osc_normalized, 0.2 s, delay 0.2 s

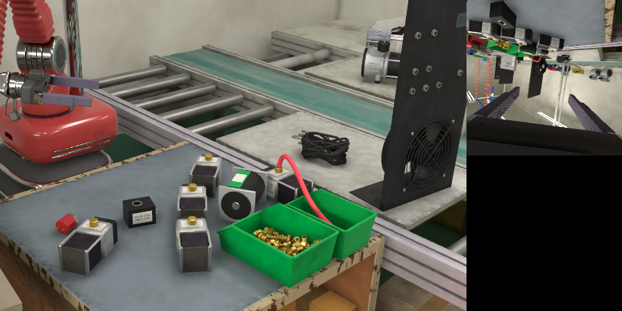R 447 -84 275, 63 77 -9, -77 64 0, 128. Camera 1886 -933 838, -66 63 -41, 68 73 3

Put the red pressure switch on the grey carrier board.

[0.107, -0.093, -0.081, -0.267, 0.163, 0.186, -0.15]
